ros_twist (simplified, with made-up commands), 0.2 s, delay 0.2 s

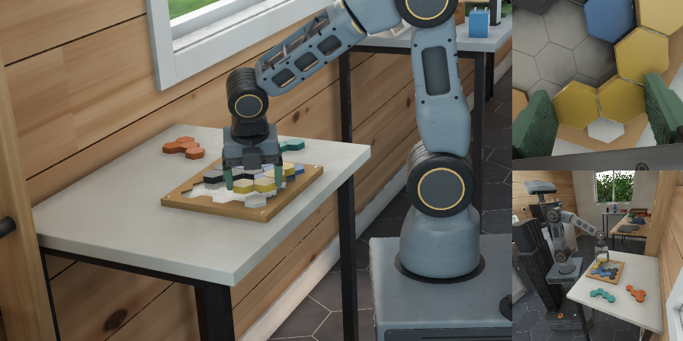R 388 -83 52, 4 -31 -95, -99 -11 0, 78. Camera 221 1364 654, 10 -92 -37, -99 -8 -7

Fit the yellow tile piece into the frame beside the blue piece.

twist: {linear: {x: 0.000, y: -0.002, z: -0.040}, angular: {x: 0.00, y: 0.00, z: 0.00}}
gripper: {position: 0.068}
